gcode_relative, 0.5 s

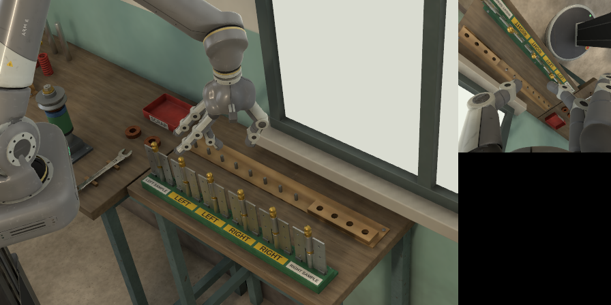R 524 39 279, -6 2 -100, -97 24 6, 49, tips 0 -37 176, 30 122 159, 0 35 178, -30 125 157. Camera 301 -1243 1365, 12 75 -65, 95 -28 -14

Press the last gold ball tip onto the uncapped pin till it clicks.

M2
